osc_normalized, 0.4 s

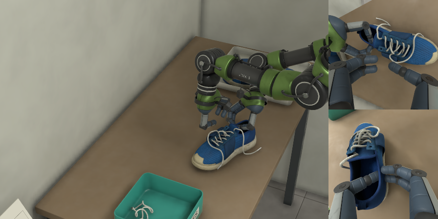R 484 16 55, 38 55 -74, 83 -56 1, 1, tips 0 -11 128, 12 4 128, -12 8 131. L 516 83 127, -18 -39 -90, 21 88 -42, 20, tips 0 19 128, 12 -19 130, -12 -19 130. Base. Camera 23 1438 1213, 37 -72 -59, -89 -45 -1

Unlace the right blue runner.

[0.000, 0.000, 0.000, 0.000, 0.000, 0.000, 1.00, 0.000, 0.000, 0.000, 0.000, 0.000, 0.000, 0.000, 0.000, 0.000, 0.030, 0.020, -0.073, 0.166, 0.077, 0.424, 0.85, 0.000, -0.046, -0.026, 0.000, 0.038, -0.010, 0.000, 0.032, -0.016, 0.000, 0.000, 0.000]
